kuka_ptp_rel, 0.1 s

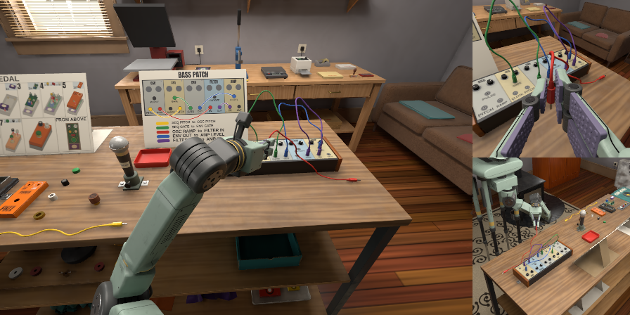R joints -50 55 43 139 118 82 -24, 698 -112 1037, 72 -60 -35, -62 -78 6, 10. Torso joints 590. Base. Head -4 36. Camera 243 -6 1336, 81 -6 -59, -7 -100 0

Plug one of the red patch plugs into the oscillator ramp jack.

PTP_REL {A1 -0.82, A2 -3.28, A3 1.69, A4 -0.96, A5 4.60, A6 -3.40, A7 2.76}
GRIP(0.0)
